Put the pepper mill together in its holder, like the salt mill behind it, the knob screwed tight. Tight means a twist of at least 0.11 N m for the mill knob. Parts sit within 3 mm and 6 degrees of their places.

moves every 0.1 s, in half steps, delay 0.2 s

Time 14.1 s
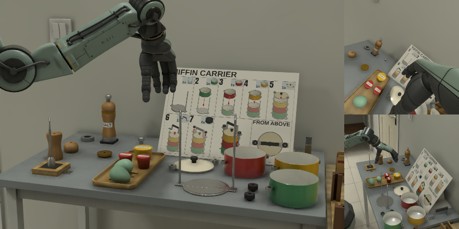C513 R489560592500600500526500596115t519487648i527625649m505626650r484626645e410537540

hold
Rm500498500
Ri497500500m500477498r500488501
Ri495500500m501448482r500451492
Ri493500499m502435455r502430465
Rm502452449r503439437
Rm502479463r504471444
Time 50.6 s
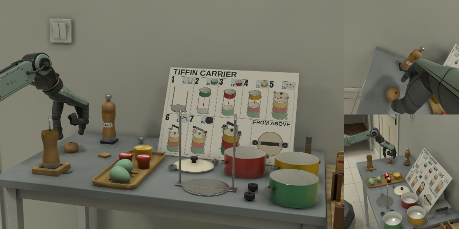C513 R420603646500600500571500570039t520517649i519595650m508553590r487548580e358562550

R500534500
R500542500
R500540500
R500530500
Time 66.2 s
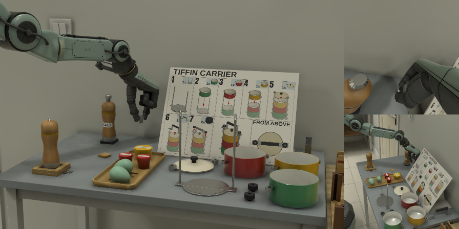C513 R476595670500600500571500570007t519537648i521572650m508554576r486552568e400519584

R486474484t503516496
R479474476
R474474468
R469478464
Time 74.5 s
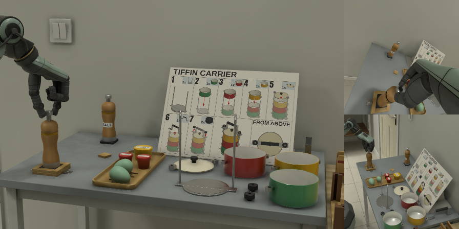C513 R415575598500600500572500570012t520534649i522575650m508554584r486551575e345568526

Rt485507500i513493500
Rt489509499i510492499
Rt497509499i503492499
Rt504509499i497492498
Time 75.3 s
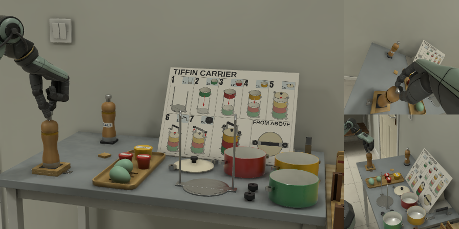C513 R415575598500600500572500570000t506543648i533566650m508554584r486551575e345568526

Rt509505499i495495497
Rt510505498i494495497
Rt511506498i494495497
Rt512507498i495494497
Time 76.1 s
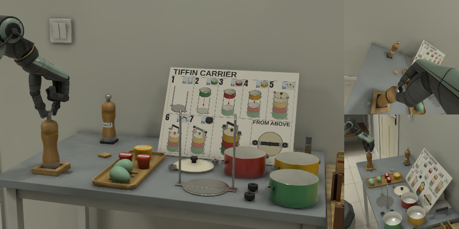C513 R415575598500600500572500570007t518537649i523573650m508554584r486551575e345568526

Rt500496500i500504500
Rt497498500i504503500
Rt490501500i509499500
Rt486505500i513495500
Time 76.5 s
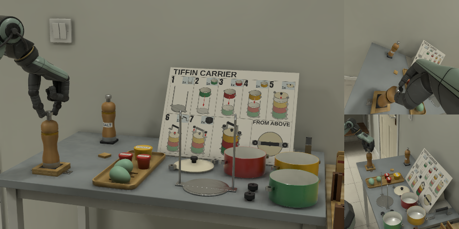C513 R415575598500600500572500570013t520533648i522576650m508554584r486551575e345568526

Rt486508500i512492500
Rt494508500i506492499
Rt501509500i499492499
Rt507510499i495491498
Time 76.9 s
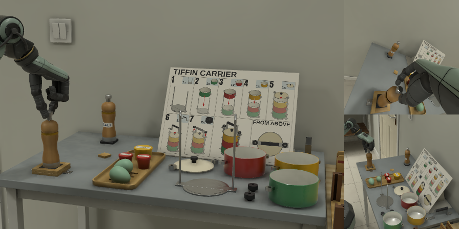C513 R415575598500600500572500570003t504540649i537569650m508554584r486551575e345568526

Rt509506499i495493498
hold
Rt508504500i496495498
Rt508505499i495495498
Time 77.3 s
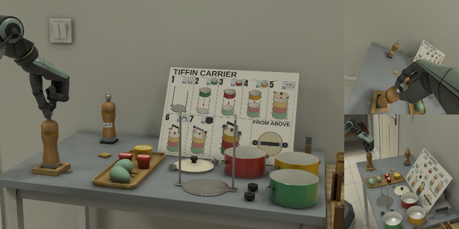C513 R415575598500600500572500570000t507543648i534566650m508554584r486551575e345568526

Rt510505499i495496498
Rt511505498i494495497
Rt511506498i494494497
Rt510507497i494493497
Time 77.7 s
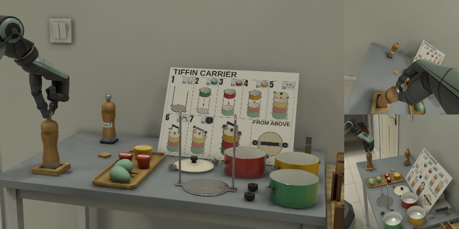C513 R415575598500600500572500570003t510540649i530570650m508554584r486551575e345568526

Rt510509497i496492497
R498500499t505501500i497501500
Rt502499500i498503500
Rt500496500i499505500
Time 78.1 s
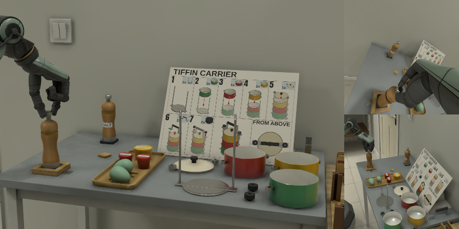C513 R415575598500600500572500570008t519536649i522572650m508554584r486551575e345568526

Rt498497499i502503499
Rt493499500i508500500
Rt487504500i512496500
Rt486507500i514493500
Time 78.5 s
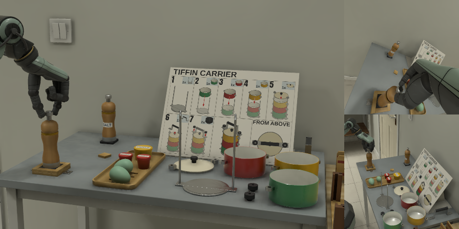C513 R415575598500600500572500570013t517533648i524576650m508554584r486551575e345568526

Rt491508500i509492500
Rt499509499i502492499
Rt505510499i495491498
Rt508509499i494491497
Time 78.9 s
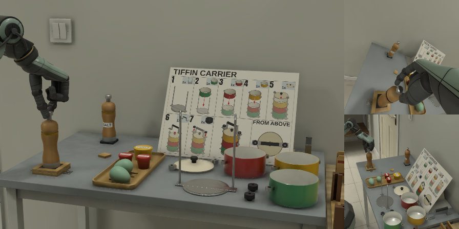C513 R415575598500600500572500570003t504540649i537569650m508554584r486551575e345568526

Rt508505500i496494498
Ri496495498
Rt509504499i496495498
Rt510504499i495495498
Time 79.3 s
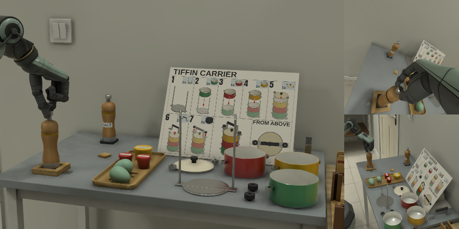C513 R415575598500600500572500570000t507543649i534567650m508554584r486551575e345568526

Rt511505498i494495497
Rt511506498i493495497
Rt511507498i494494497
Rt510508497i495492497
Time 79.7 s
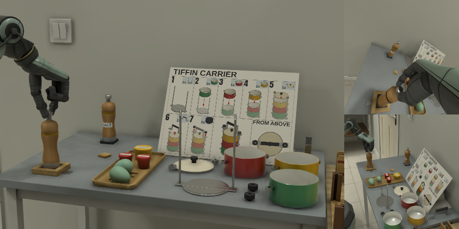C513 R415575598500600500572500570005t513538649i528571650m508554584r486551575e345568526

hold
Rt503499500i498501500
Rt501497500i500504500
Rt499496500i500504500
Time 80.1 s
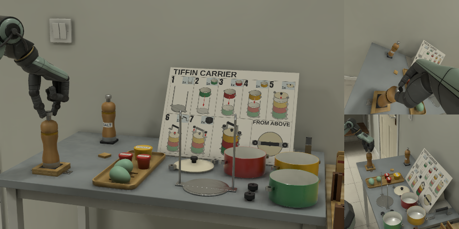C513 R415575598500600500572500570008t520536649i522572650m508554584r486551575e345568526

R500500500t495498500i505502500
Rt489502500i510498500
Rt486506500i514494500
Rt487508500i511493500
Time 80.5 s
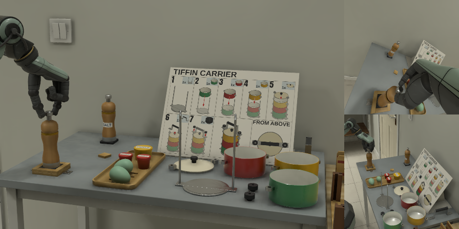C513 R415575598500600500572500570013t515533649i526576650m508554584r486551575e345568526

Rt495508499i505492499
Rt503509499i498491498
Rt508510499i494490498
Rt509506500i495494499
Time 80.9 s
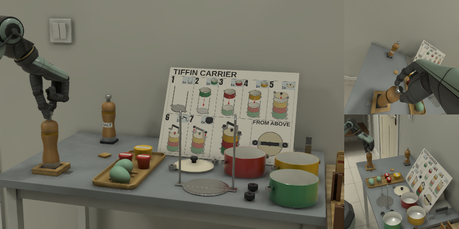C513 R415575598500600500572500570000t505543648i536567649m508554584r486551575e345568526

Rt508505500
Rt509504499i496495497
Rt509504499i495495497
Rt510505498i494495497
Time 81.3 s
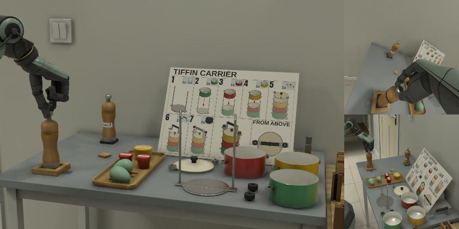C513 R415575598500600500572500570000t507542649i534567650m508554584r486551575e345568526

Rt511505498i494495497
Rt511506498i494494497
Rt510508498i494493498
Rt509509498
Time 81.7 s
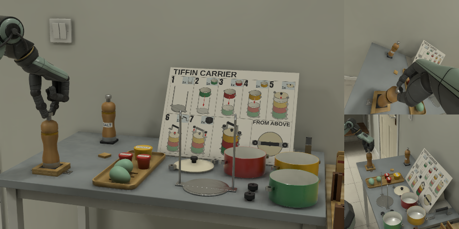C513 R415575598500600500572500570006t514538649i526571650m508554584r486551575e345568526

Rt504500500i497500500
Rt502497499i500503499
Rt500496499i500504499
Rt497497499i503503499
